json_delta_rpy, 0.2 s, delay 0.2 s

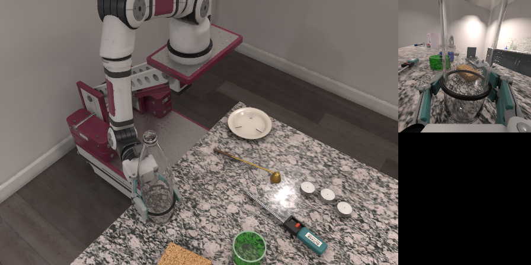R 620 -573 976, 93 -38 -3, -37 -92 7, 80. Camera 986 -895 1752, -41 54 -74, 79 61 0

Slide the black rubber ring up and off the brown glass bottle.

{"arm": {"position": {"x": 0.0, "y": -0.1, "z": 0.6}, "rotation": {"roll": 1.1, "pitch": -0.2, "yaw": 0.0}, "grip": 0.59}}
